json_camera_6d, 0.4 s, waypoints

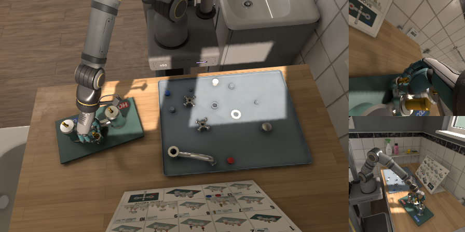R -262 60 731, 3 41 91, -48 80 -35, 17, tips 12 24 105, 20 54 105, 5 54 105. Base. Camera 1600, -3 -41 -91
{"arm": {"position": [-0.262, 0.060, 0.731], "rotation": [0.874, 0.431, -0.224, -0.485, 0.802, -0.348], "gripper": 0.017, "thumb": [0.012, 0.024, 0.105], "index": [0.020, 0.054, 0.105], "middle": [0.005, 0.054, 0.105]}, "base": [0.000, 0.000, 0.000]}

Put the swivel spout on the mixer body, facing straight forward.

{"arm": {"position": [-0.262, 0.056, 0.722], "rotation": [0.871, 0.433, -0.234, -0.491, 0.801, -0.343], "gripper": 0.022, "thumb": [0.012, 0.023, 0.105], "index": [0.020, 0.057, 0.105], "middle": [0.006, 0.057, 0.105]}, "base": [0.000, 0.000, 0.000]}
